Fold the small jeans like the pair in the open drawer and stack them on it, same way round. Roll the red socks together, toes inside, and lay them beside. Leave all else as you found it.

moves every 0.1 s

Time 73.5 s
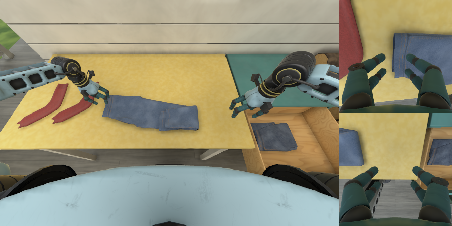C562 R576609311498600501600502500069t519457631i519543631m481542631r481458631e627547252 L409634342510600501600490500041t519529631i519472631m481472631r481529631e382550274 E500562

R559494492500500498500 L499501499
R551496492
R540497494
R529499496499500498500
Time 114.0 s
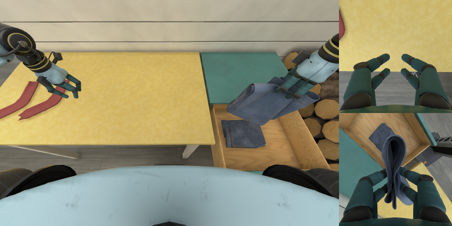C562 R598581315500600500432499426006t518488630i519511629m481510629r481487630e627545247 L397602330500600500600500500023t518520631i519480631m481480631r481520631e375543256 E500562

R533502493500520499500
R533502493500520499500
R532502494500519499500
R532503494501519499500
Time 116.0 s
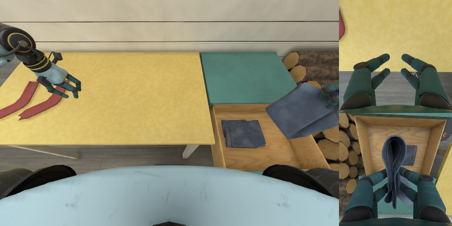C562 R638586309500600499400500496006t518488630i519510629m481510629r481488630e627550235 L397602330500600500600500500023t518520631i519480631m481480631r481520631e374543256 E500562

R506499498501505499500
hold
hold
hold
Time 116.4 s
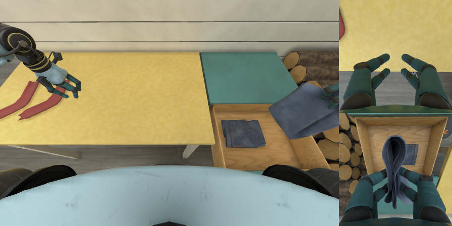C562 R640586309500600500400500499006t518488630i519510629m481510629r481488630e627550235 L397602330500600500600500500023t518520631i519480631m481480631r481520631e374543256 E500562

R499498498500501500500
hold
hold
R500499499
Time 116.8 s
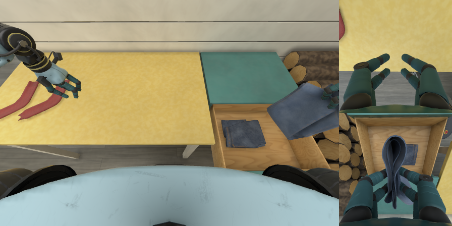C562 R640586308500600500400500499006t518488630i519510629m481510629r481488630e627550235 L397602330500600500600500500023t518520631i519480631m481480631r481520631e374543256 E500562

hold
hold
R499498499
hold
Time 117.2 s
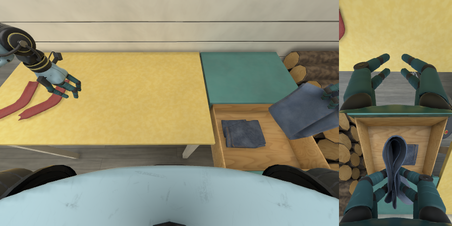C562 R640587308500600500400500499006t518488630i519510629m481510629r481488630e627550235 L397602330500600500600500500023t518520631i519480631m481480631r481520631e374543256 E500562

hold
hold
hold
hold
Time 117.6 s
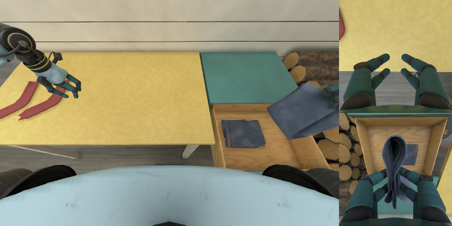C562 R640586308500600500400500499006t518488630i519510629m481510629r481488630e627550235 L397602330500600500600500500023t518520631i519480631m481480631r481520631e375543256 E500562

hold
hold
hold
hold
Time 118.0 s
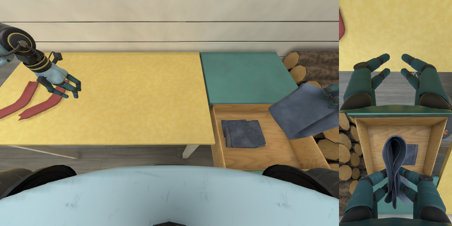C562 R640586308500600500400500499006t518488630i519510629m481510629r481488630e627550235 L397602330500600500600500500023t518520631i519480631m481480631r481520631e374543256 E500562

hold
R501500499
R503503499
R506507500
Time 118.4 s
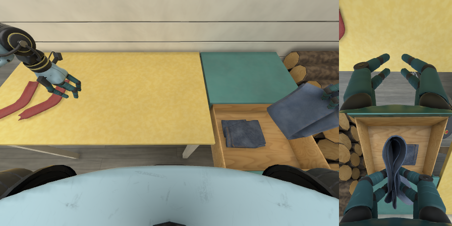C562 R640587309500600500400500500006t518488630i519510629m481510629r481488630e627550235 L397602330500600500600500500023t518520631i519480631m481480631r481520631e375543256 E500562

R508510500
R510514500
R512517501
R513520501
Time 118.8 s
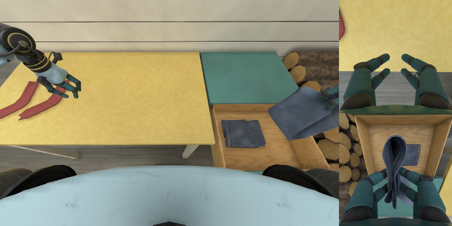C562 R644593309500600500400500499006t518488630i519510629m481510629r481488630e627550235 L397602330500600500600500500023t518520631i519480631m481480631r481520631e374543256 E500562

R513521501
R512522501
R511522501
R509522501
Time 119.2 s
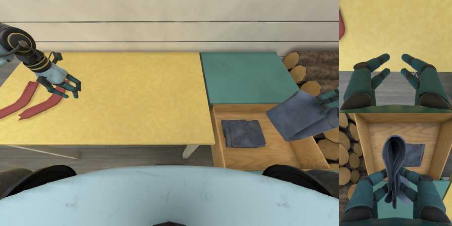C562 R648601310500600499400500500006t518488630i519510629m481510629r481488630e627550236 L397602330500600500600500500023t518520631i519480631m481480631r481520631e374543256 E500562

R508522501
R507523500
R506523500
R505523500
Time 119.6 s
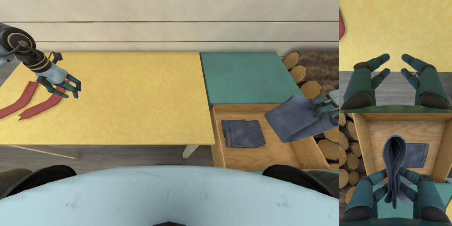C562 R651608310500600499400500500006t518488630i519510629m481510629r481488630e628549238 L397602330500600500600500500023t518520631i519480631m481480631r481520631e374543256 E500562

R504523501
R503524501
R503524500
R503524500
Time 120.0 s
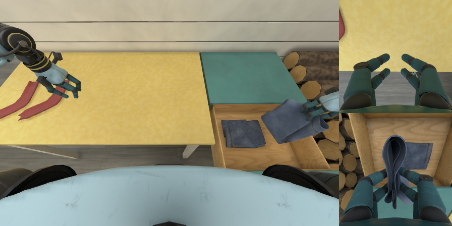C562 R652618311500600500400500500006t518488630i519510629m481510629r481488630e628549240 L397602330500600500600500500023t518520631i519480631m481480631r481520631e374543256 E500562

R502523500
R501521500
R501518499
R500513500
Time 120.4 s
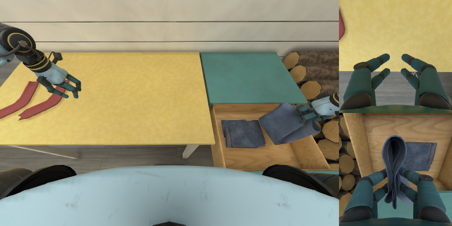C562 R653626311500600500400500499006t518488630i519510629m481510629r481488630e627550242 L397602330500600500600500500023t518520631i519480631m481480631r481520631e374543256 E500562

R500509499
hold
hold
hold
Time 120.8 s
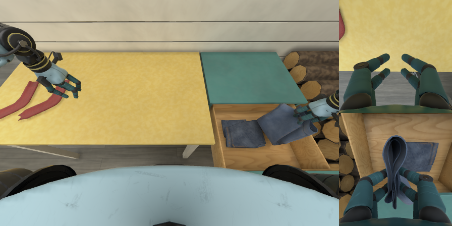C562 R653628311500600500400500499006t518488630i519510629m481510629r481488630e627550243 L397602330500600500600500500023t518520631i519480631m481480631r481520631e374543256 E500562

hold
hold
R499498500
R497498500
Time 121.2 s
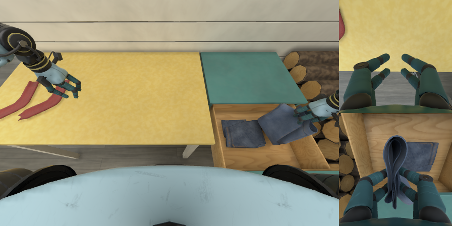C562 R653628311500600500400500500006t518488630i519510629m481510629r481488630e627550243 L397602330500600500600500500023t518520631i519480631m481480631r481520631e374543256 E500562

hold
hold
hold
hold
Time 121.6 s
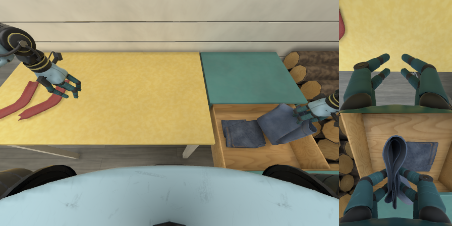C562 R653628312500600500400500500006t518488630i519510629m481510629r481488630e627550243 L397602330500600500600500500023t518520631i519480631m481480631r481520631e374543256 E500562

hold
hold
hold
hold
hold
